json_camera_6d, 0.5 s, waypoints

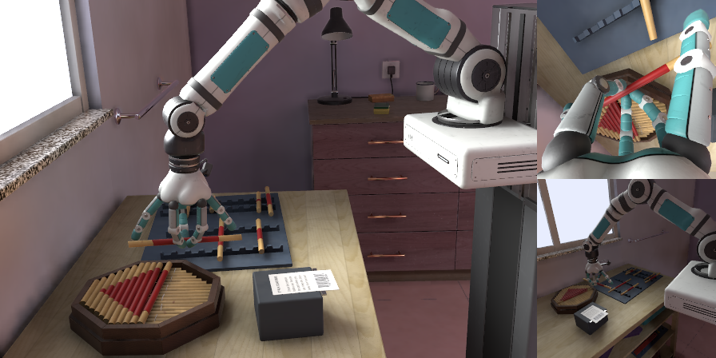R -167 120 1251, -3 94 34, 26 33 -90, 11, tips 0 -13 147, 101 -33 139, 8 11 146, -8 11 146, -96 -31 142. Base. Camera 588, -4 -95 -31
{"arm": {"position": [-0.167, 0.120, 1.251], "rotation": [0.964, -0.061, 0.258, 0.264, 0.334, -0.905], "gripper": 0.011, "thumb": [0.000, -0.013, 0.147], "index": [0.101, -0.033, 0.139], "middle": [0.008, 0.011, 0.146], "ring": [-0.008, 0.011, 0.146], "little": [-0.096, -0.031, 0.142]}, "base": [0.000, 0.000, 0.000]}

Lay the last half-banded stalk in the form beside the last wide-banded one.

{"arm": {"position": [-0.177, 0.142, 1.185], "rotation": [0.618, -0.160, 0.770, 0.764, 0.352, -0.541], "gripper": 0.000, "thumb": [0.000, -0.008, 0.144], "index": [0.101, -0.032, 0.139], "middle": [0.006, 0.008, 0.145], "ring": [-0.008, 0.007, 0.144], "little": [-0.096, -0.031, 0.142]}, "base": [0.000, -0.001, 0.000]}
